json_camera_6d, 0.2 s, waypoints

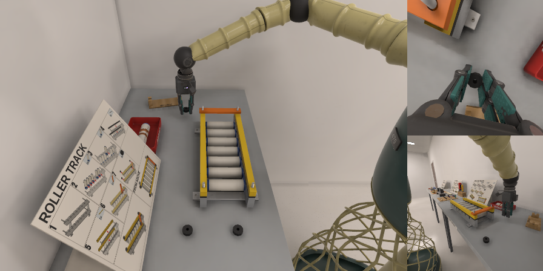R -79 -123 1116, -3 77 64, -99 7 -13, 26. Base. Camera 665, 2 -77 -63
{"arm": {"position": [-0.079, -0.123, 1.116], "rotation": [0.143, 0.639, -0.756, -0.989, 0.070, -0.128], "gripper": 0.026}, "base": [0.000, 0.000, 0.000]}

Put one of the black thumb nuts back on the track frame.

{"arm": {"position": [-0.067, -0.186, 1.051], "rotation": [0.681, 0.483, -0.551, -0.732, 0.418, -0.538], "gripper": 0.000}, "base": [0.000, 0.000, 0.000]}
